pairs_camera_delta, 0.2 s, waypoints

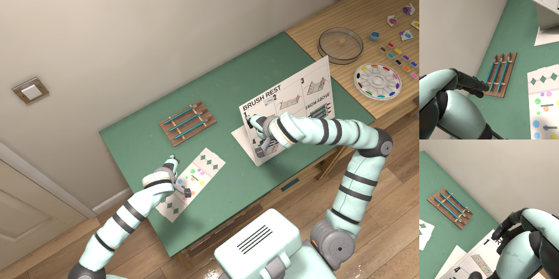R 141 -13 1017, 4 45 89, -48 -77 41, 32, tips 13 8 93, 13 68 91, 5 37 62. L -114 117 1100, 3 44 90, -6 90 -44, 81, tips 13 10 103, 18 -89 104, 3 -90 105. Base. Camera 1285, -4 -45 -89

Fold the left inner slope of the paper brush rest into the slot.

R: position x=+0 y=+0 z=+0 grip=-4 thumb thumb_x=+0 thumb_y=+3 thumb_z=+0 index index_x=+1 index_y=-4 index_z=-1 middle middle_x=+0 middle_y=+0 middle_z=+0 | L: position x=+10 y=+11 z=+60 rotation rx=+0.5 ry=+5.2 rz=+9.1 | base forward=+0 left=+0 turn_left=+0.0
